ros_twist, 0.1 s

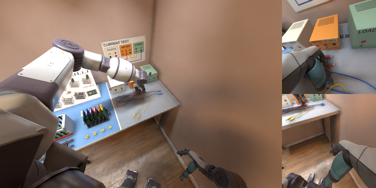R 231 -201 -22, -35 45 -82, 93 4 -37, 119, tips 21 -14 152, 30 130 154, 6 130 154. L 697 216 23, 3 -34 -94, -32 -89 32, 5, tips 24 -40 133, 26 -77 134, 9 -54 91. Base. Head 19 49. Camera 102 24 723, 62 21 -76, 32 -95 0

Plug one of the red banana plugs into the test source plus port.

right_twist: {linear: {x: 0.000, y: 0.000, z: 0.000}, angular: {x: 0.00, y: 0.00, z: 0.00}}
right_gripper: {position: 0.119}
right_thumb: {thumb_x: 0.000, thumb_y: 0.000, thumb_z: 0.000}
right_index: {index_x: 0.000, index_y: 0.000, index_z: 0.000}
right_middle: {middle_x: 0.000, middle_y: 0.000, middle_z: 0.000}
left_twist: {linear: {x: 0.015, y: 0.037, z: -0.026}, angular: {x: 0.05, y: -0.06, z: -0.01}}
left_gripper: {position: 0.006}
left_thumb: {thumb_x: 0.000, thumb_y: 0.013, thumb_z: 0.009}
left_index: {index_x: 0.001, index_y: -0.019, index_z: 0.009}
left_middle: {middle_x: -0.005, middle_y: 0.000, middle_z: 0.020}
cmd_vel: {linear: {x: 0.000, y: 0.000}, angular: {z: 0.00}}
head: {pan: 0.00, tilt: 0.00}
